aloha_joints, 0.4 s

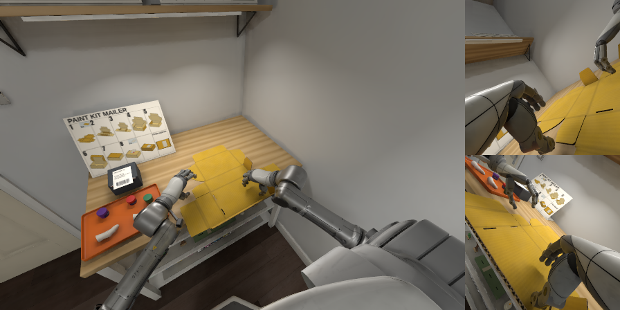R joints -8 41 -14 128 29 -57 7, 499 -318 831, 20 2 -98, 88 43 19, 63, tips 12 11 134, 25 91 136, 6 91 135, -11 92 131. L joints 18 16 -46 97 -2 -19 27, 622 -65 855, 48 -47 -74, -54 51 -68, 64, tips 12 -11 134, 25 -91 136, 6 -90 136, -11 -91 131. Torso joints 753. Base. Camera 129 -36 1458, 66 -32 -68, -43 -90 0
[0.319, 0.276, -0.809, 1.698, -0.033, -0.339, 0.466, 0.61, 0.012, -0.011, 0.134, 0.025, -0.091, 0.136, 0.006, -0.090, 0.136, -0.011, -0.091, 0.131, -0.141, 0.713, -0.238, 2.242, 0.510, -0.987, 0.116, 0.61, 0.012, 0.011, 0.134, 0.025, 0.091, 0.136, 0.006, 0.091, 0.135, -0.011, 0.092, 0.131, 0.753, 0.000, 0.000, 0.000]

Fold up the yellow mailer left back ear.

[0.244, 0.176, -0.732, 1.641, -0.137, -0.279, 0.434, 0.62, 0.012, -0.011, 0.134, 0.025, -0.091, 0.136, 0.007, -0.091, 0.135, -0.011, -0.091, 0.131, -0.141, 0.691, -0.257, 2.189, 0.492, -0.944, 0.090, 0.60, 0.012, 0.011, 0.134, 0.025, 0.090, 0.136, 0.006, 0.090, 0.135, -0.011, 0.092, 0.131, 0.753, 0.000, 0.000, 0.000]
